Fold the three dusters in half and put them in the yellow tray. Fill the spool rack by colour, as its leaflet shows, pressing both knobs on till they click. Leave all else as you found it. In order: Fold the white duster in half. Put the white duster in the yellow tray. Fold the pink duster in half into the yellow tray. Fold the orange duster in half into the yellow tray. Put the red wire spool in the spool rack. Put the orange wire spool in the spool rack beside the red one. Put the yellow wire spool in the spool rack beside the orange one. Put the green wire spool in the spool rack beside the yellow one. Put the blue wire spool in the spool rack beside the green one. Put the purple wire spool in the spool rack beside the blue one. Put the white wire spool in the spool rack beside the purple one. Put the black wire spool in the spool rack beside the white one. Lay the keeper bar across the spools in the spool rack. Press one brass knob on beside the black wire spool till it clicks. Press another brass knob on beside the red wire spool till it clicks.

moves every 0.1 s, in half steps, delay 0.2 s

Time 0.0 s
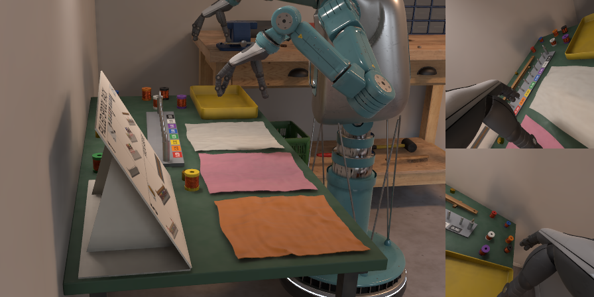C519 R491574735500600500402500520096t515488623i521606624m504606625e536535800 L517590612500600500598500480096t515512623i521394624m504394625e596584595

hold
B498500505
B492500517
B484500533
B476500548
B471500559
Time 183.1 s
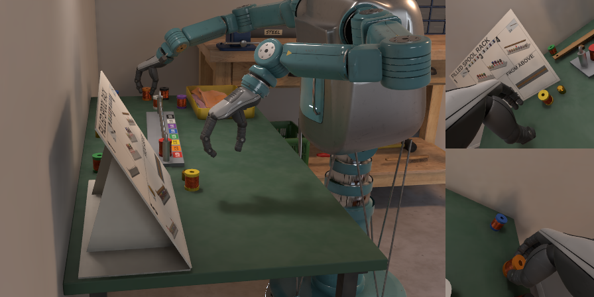C519 R433624744494600503410493543026t515526624i521566625m504568625e521560767 L507604544500600500589500546051t515486624i521420625m504420625e591548516

R500426496e503470508
R502420477500496500500
R506422456500490500500
R511446430500484500500
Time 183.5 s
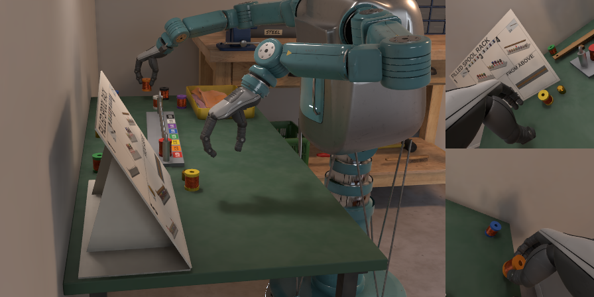C519 R433613743493600503410493543026t515525624i521566625m504568625e522556768 L507604544500600500589500546051t515486624i521420625m504420625e591548516

R512472410500480500500
R513488403500478500500
R512490401499476498500
R513492400499476498500e470500471
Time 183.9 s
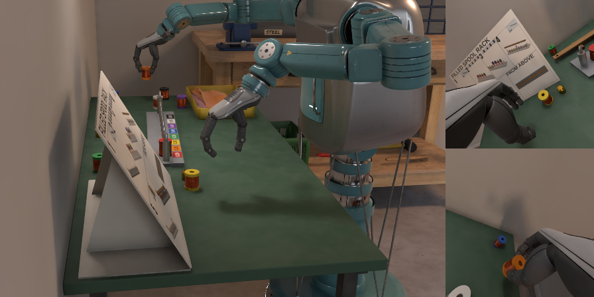C519 R435602730493600503406493534026t515526624i521566625m504568625e519554767 L507604544500600500589500546051t515486624i521420625m504420625e591548516

R515494399500476500500e468498468
R516494401500478500500
R516494401500478500500
R516494401500478500500
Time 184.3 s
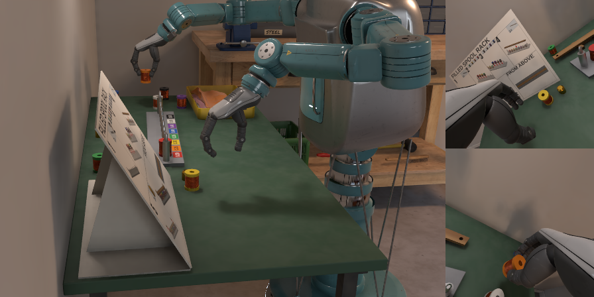C519 R438600709493600501402493517026t515526624i521566625m504568625e513554761 L506604544500600500589500546051t515486624i521420625m504420625e591548516

R520496403500478500500
R524498403499480498500e470502455
R526500402497480499500e469500451
R527500403498480501500
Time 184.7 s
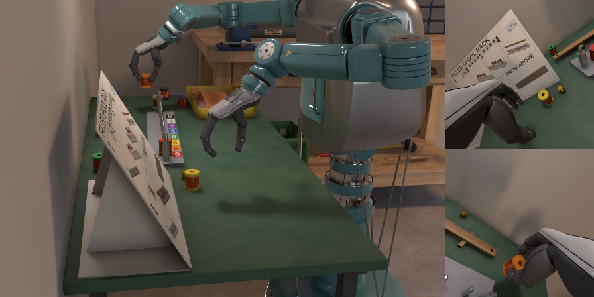C519 R441599689493600501400493501026t515526624i521566625m504568625e506556752 L507604544500600500589500546051t515486624i521420625m504420625e591548516

R528502405500482500500
R531502406500482500500
R531504406500482500500
R530504404500480500500e479502435
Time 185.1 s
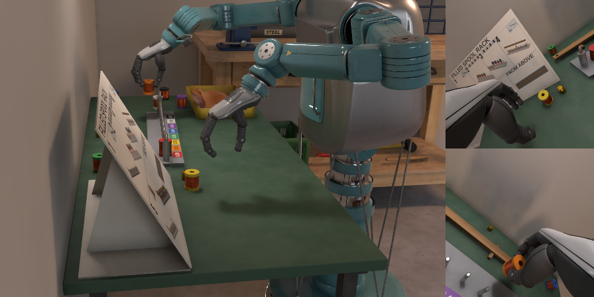C519 R447599668493600499401493487026t515526624i521566625m504568625e500557741 L506604544500600500589500546051t515486624i521420625m504420625e591548516

R530504404500480500500e479498433
R530502404498482501500e483500431
R531502406498482501500
R533500405500482500500
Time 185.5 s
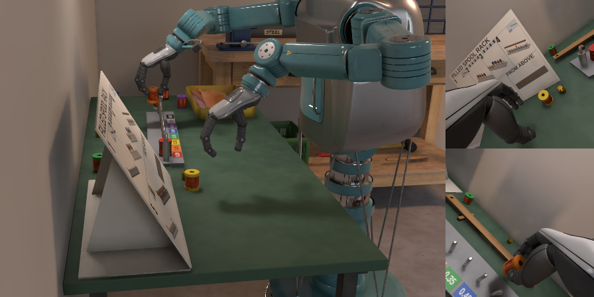C519 R453600648493600498404493474026t515526624i521566625m504568625e496558727 L506604544500600500589500546051t515486624i521420625m504420625e591548516

R533502405500482500500
R530504404500482500500
R529506407498482501500e501498426
R526510420498484501500
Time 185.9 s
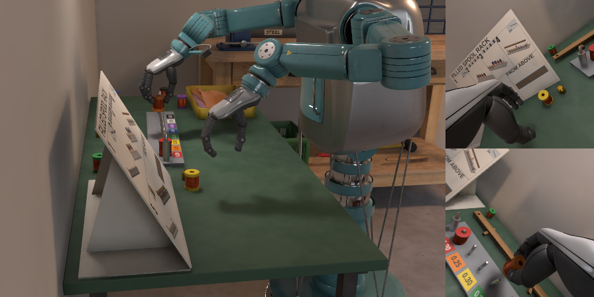C519 R460601628494600498408493461026t515526624i521566625m504568625e493559712 L507604544500600500589500546051t515486624i521420625m504420625e591549516

R520516438500488500500
R513522457
R508524474
R503516489
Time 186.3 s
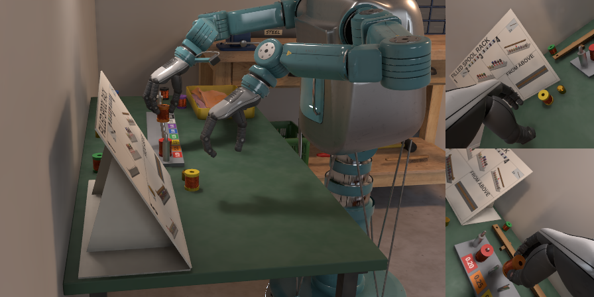C519 R465603611494600497413493451026t515526624i521566625m504568625e494559698 L507604544500600500589500546051t515486624i521420625m504420625e591549516

hold
hold
hold
R500502500
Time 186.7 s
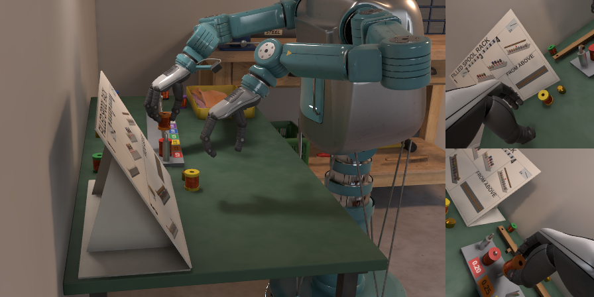C519 R466607607494600497413493451026t515526624i521566625m504568625e495561695 L506604544500600500589500546051t515486624i521420625m504420625e591549516

R500506500
R500510500
R502510499
R503510501
R501510502
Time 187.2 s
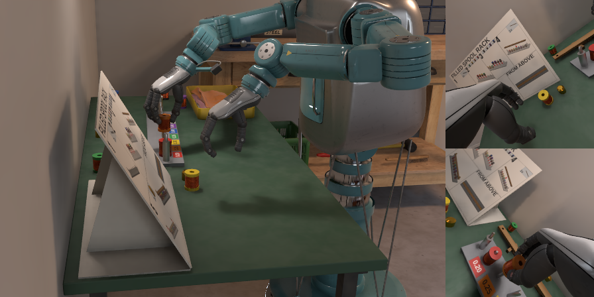C519 R466608607494600497413493451026t515526624i521566625m504568625e495562695 L507604544500600500589500546051t515486624i521420625m504420625e591549516

R498512501
R500512500
R500510500
R500510500
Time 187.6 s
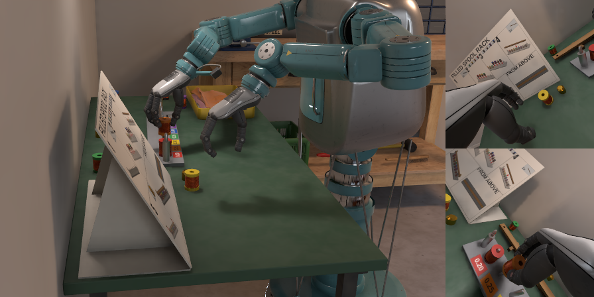C519 R466611607494600497413493451026t515526624i521566625m504568625e496564695 L507604544500600500589500546051t515486624i521420625m504420625e591549516

R500512500
R502512499
R502510499
R500510500
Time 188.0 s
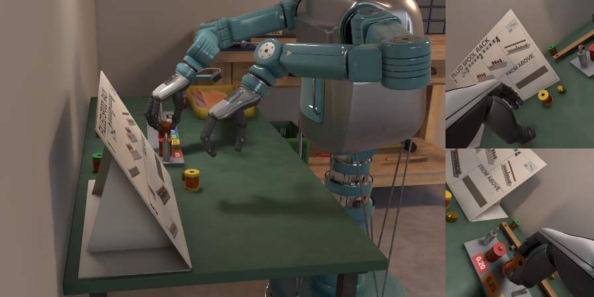C519 R466613607494600497413493451026t515526624i521566625m504568625e496565695 L506604544500600500589500546051t515486624i521420625m504420625e591549516

R500510500
R500512500
R500512500
R500512500
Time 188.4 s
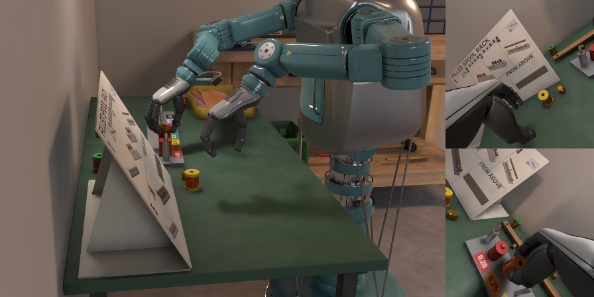C519 R466615607494600497413493451026t515525624i521566625m504568625e496566695 L506604544500600500589500546051t515486624i521420625m504420625e591549516

R500510500
R500510500
R500510500
R500510500e502498499
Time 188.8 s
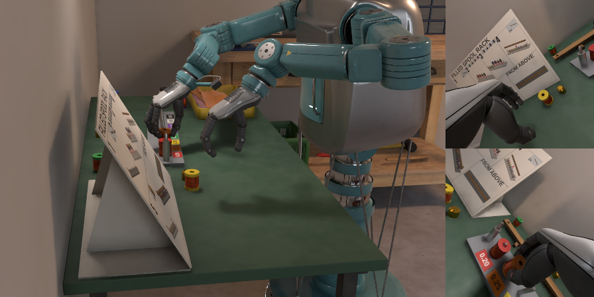C519 R466618607494600497413493451026t515526624i521566625m504568625e497568695 L507604544500600500589500546051t515486624i521420625m504420625e591549516

R500510500e502498499
R500510500e502502499
R500510500
hold
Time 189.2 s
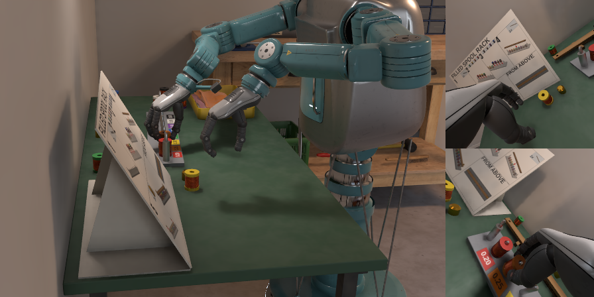C519 R466620607494600497413493451026t515525624i521566625m504568625e497568695 L507604544500600500589500546051t515486624i521420625m504420625e591548516

hold
R502504499t501510497i500493498m500497499
Rt500503500i500498500m500499500
R500502500t500499500i500501500m500501500
Rt500499500i500501500m500501500
Rt500498500i500502500m500502500
Rt500498500i500502500m500503500
Rt500494500i500507500m500506500
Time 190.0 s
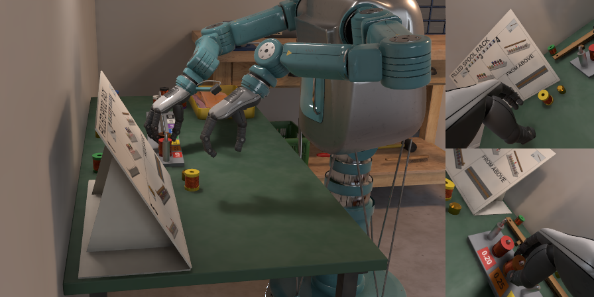C519 R466621607494600497413493451029t515524624i521567626m504569625e498568694 L507604544500600500589500546051t515486624i521420625m504420625e591548516

R500500500t500490500i500511500m500510500
Rt500492500
hold
hold
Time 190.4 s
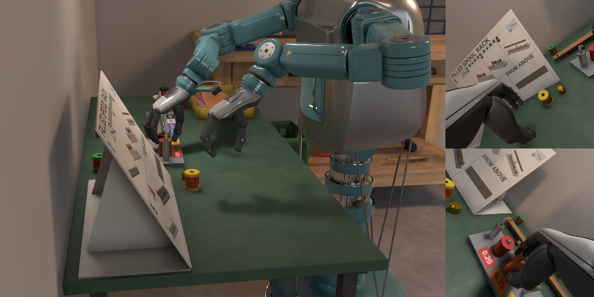C519 R466621607494600497413493451041t515519624i521574626m504575625e498569694 L507604544500600500589500546051t515486624i521420625m504420625e591548516

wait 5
R500498500
R500482500
R500464500
R499442506
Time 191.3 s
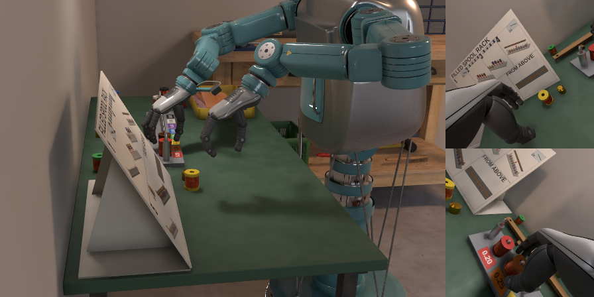C519 R466621607494600497413493451051t515514624i521579626m504580625e498569694 L507604544500600500589500546051t515486624i521420625m504420625e591548516

R493430516500502500500
R478444544500508500500e485470537
R464466574500516500500e486478561
R455486594500520500500e490488572
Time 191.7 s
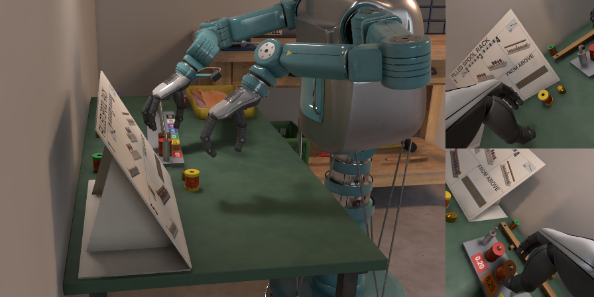C519 R466610609494600497413493451051t515514624i521579626m504580625e496564696 L507604544500600500589500546051t515486624i521420625m504420625e591548516

R454496597500520500500e496496573
R454502597500520500500e501500570
R453502595500520500500e504498568
R453500595500520500500e508496566
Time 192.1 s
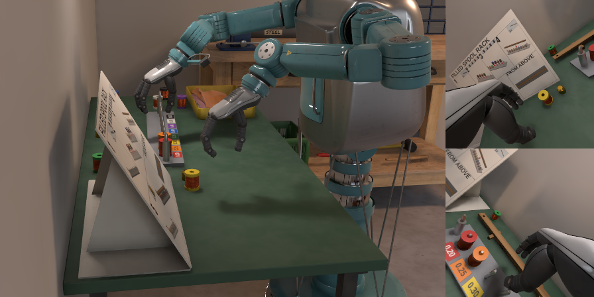C519 R457606626493600497408492463051t515514624i521579626m504580625e494561710 L506604544500600500589500546051t515486624i521420625m504420625e591548516

R456502596502520499500e509496565
R456502596502520499500e512496561
R453500595500518500500e514496557
R454500597500518500500e516494556
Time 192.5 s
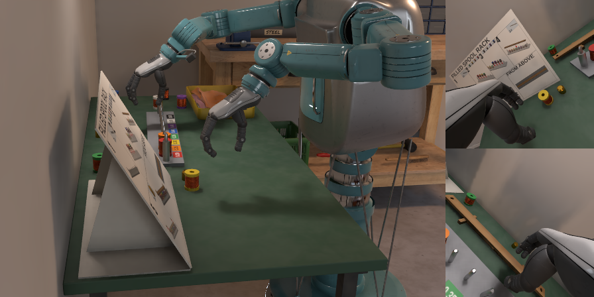C519 R448606646493600498403493476051t515514624i521579626m504580625e495560724 L507604544500600500589500546051t515486624i521420625m504420625e591548516

R454502597500520500500
R453502595500520500500 L492504503
R453500595500520500500 L485506507498500501500
R454500597500520500500 L477510509499502503500
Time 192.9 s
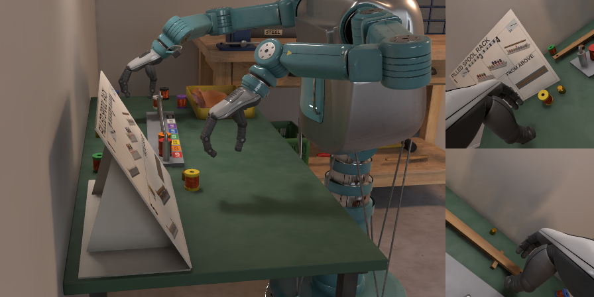C519 R438606667493600499401493490051t515514624i521579626m504580625e499559736 L507604544500600500589500546051t515486624i521420625m504420625e591548516

R454500597500520500500e514490534 L471514511499502503500
R454502597502518499500e512488528 L465518512498502504500
R453502595500518500500e512492523 L461518517498502504500
R455500594501520502500e509496518 L459518518498502504500
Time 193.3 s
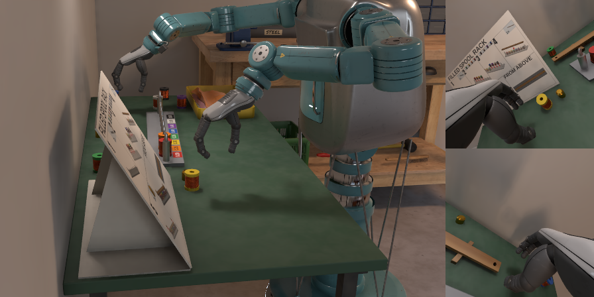C519 R428606687493600500400493505051t515514624i521579626m504580625e502559744 L502606546498600499589502546051t515486624i521420625m504420625e586550516

R456502596501520502500e507496515 L461520517498504504500
R453504595500520500500 L463524513498504504500
R453510595500520500500 L468528513499502506500
R456530588 L477536509
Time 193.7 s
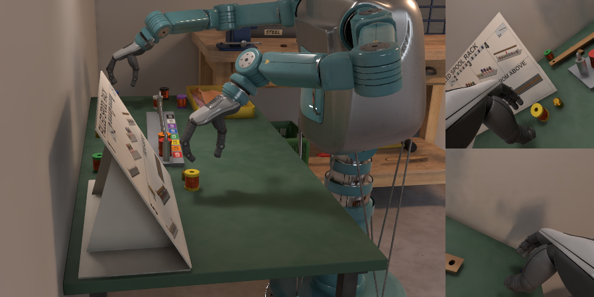C519 R419607707493600501402493518051t515514624i521579626m504580625e504557748 L494610549496600498590505544051t515486624i521420625m504420625e577553518

R459546577501504502500 L489542505
R472558553 L495540503
R484562527 L498534501
R494554509 L500526500
